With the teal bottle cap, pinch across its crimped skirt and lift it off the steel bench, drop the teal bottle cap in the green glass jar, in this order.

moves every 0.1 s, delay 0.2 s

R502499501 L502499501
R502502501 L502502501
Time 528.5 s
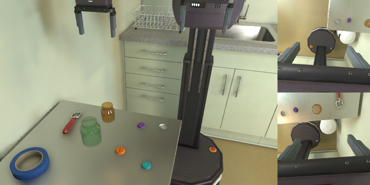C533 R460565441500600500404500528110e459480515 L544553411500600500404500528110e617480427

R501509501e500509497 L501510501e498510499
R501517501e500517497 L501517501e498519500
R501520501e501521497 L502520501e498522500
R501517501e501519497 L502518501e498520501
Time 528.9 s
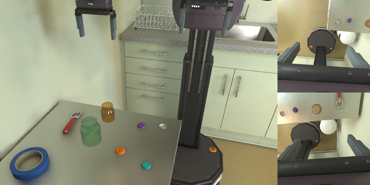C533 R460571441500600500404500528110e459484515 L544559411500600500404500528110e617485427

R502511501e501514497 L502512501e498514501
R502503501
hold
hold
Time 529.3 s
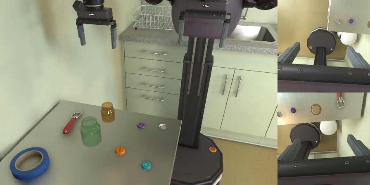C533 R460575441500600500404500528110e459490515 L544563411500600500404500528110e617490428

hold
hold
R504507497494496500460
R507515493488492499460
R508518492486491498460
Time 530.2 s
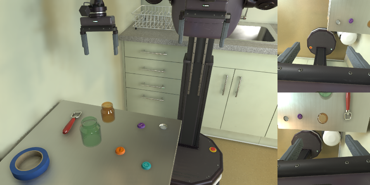C533 R464584436505597475401508510079e450504526 L544563411500600500404500528110e617490428

R509514489485491499500
R509513488485491498500e492541514
R511512488486490498500e498522512
R511511488486490499500
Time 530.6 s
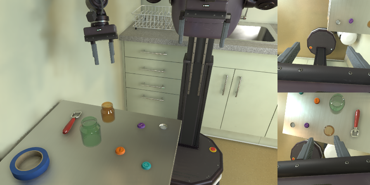C533 R467591430513589455401511493047e445523534 L544563411500600500404500528110e617490427

R511512488486491499500
R511512487489492499500
R510513486493493500500
R510515484498496501500
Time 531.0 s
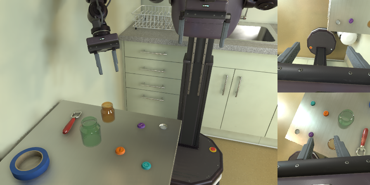C533 R471596425521579443403510478047e445524537 L544563411500600500404500528110e617491428

R510515483503498503500e492574474
R511515484505498503500e499574465
R516515478506498504500e505563453
R520518471508498505500e511552438
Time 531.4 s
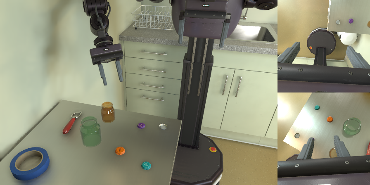C533 R475602417523579443404508472047e443550527 L544563411500600500404500528110e617491428

R523517463509497506500e513532431
R524516459509497506500e515510429
R523514458509497506500e517495432
R523514459509497506500e521486434
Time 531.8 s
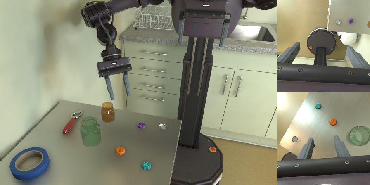C533 R483611402520587454405505468047e448565498 L544563411500600500404500528110e617490427

R521514460508497506500e527484437
R520515461508497506500e535489442
R519517464508498506500e541492447
R517519470509498506500
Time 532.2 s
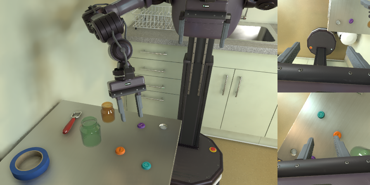C533 R493618383514594468407502464047e460559471 L544563411500600500404500528110e617490428

R513517477509498505500
R509513486508499504500
R506511493508500503500
R505511494508500503500
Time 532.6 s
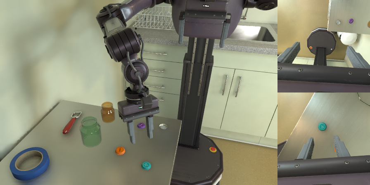C533 R499626370507598482408500460047e479554453 L544563411500600500404500528110e617490428

R502502486503500504500
R498492479497501504500e542492486
R498498492500502503500e532496491
R506517516508500501500e525500494
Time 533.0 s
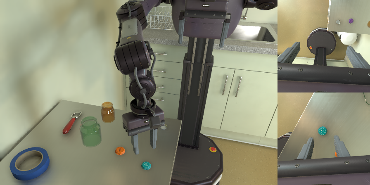C533 R500628364502599489408498460047e498549444 L544563411500600500404500528110e617490428

R513520516508497501500e511509499
R508511505504498501500e498518504
R500503505504501501500e494519505
R496500506503502501500e496511503
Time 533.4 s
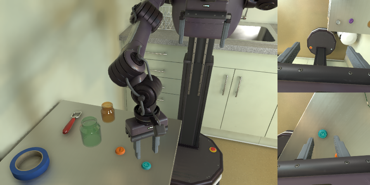C533 R503633365501600497409499458047e503553444 L544563411500600500404500528110e617490428

Re499504501
hold
hold
hold
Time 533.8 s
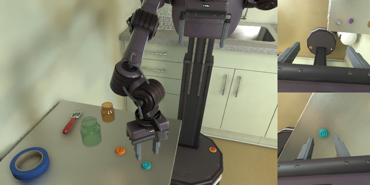C533 R502634365500600500409500459047e502556445 L544563411500600500404500528110e617490428

hold
R500510505e500510503
R500522506e500520506
R500525506e501520506
R500521505e502518506
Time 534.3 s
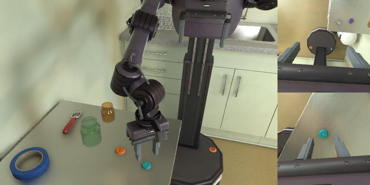C533 R502637366500600500409500459047e501561446 L544563411500600500404500528110e617490428

R500515504e502513505
R501510503e502508503
R502507503e503504501
R501507503e503503500
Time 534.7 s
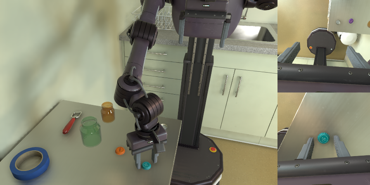C533 R502646367500600500409500459047e502568449 L544563411500600500404500528110e617490428

Re502501500
R501504503500500500497
hold
L500500500
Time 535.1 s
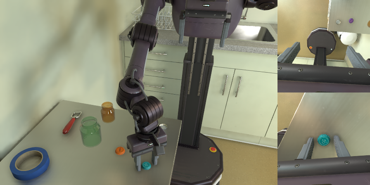C533 R502648367500600500409500459047e502569449 L544563411500600500404500528110e617490428

hold
R500504502500501500497
hold
R500504503499500501497
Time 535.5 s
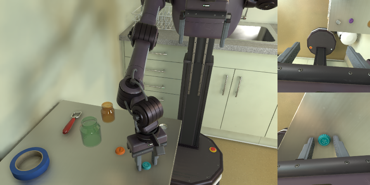C533 R502648367500600500409500459042e502568449 L544563411500600500404500528110e617490428

hold
R499504503500500500497
hold
R499504502500500501497
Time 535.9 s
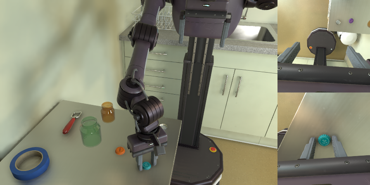C533 R503648367500600500409500459036e502569449 L544563411500600500404500528110e617490428

hold
R499504503500501500497
hold
R499504503500500501497
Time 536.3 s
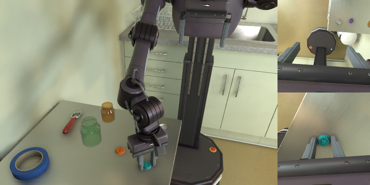C533 R503648367501600500409501459032e502568449 L544563411500600500404500528110e617490428

hold
hold
hold
Re500507503
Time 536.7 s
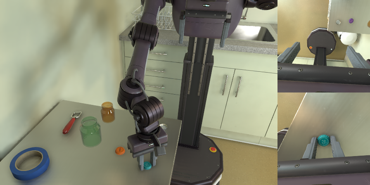C533 R503648367500600500409500459031e502568449 L544563411500600500404500528110e617490428

Re502517508
Re504521510
Re506520510
Re508517509
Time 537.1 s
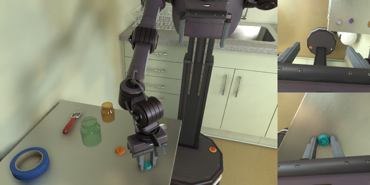C533 R502648367500600500409500459031e503574452 L544563411500600500404500528110e617490428

Re508514508
Re508510506
Re508508505
R501503503e508506503
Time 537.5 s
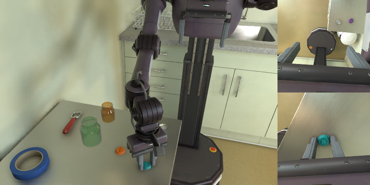C533 R502648367500600500409500459031e507582455 L544563411500600500404500528110e617490428

Re507503502
R501501503500500500500
R501495503
R499487504
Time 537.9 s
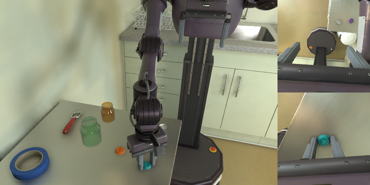C533 R502648367500600500409500460031e510584457 L544563411500600500404500528110e617490428

R493475506
R487468510
R500498502
hold
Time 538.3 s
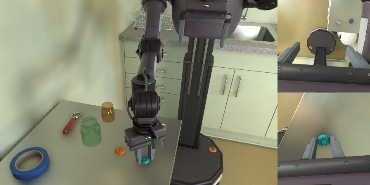C533 R499638369500600500409500459031e509587460 L544563411500600500404500528110e617490428

hold
R501499500
hold
hold
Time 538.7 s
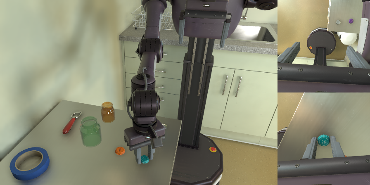C533 R500642368500600500409500459031e509586458 L544563411500600500404500528110e617490428

R498497503496501500500
R493495504489503500500
R489493506485504500500
R487490507483504501500
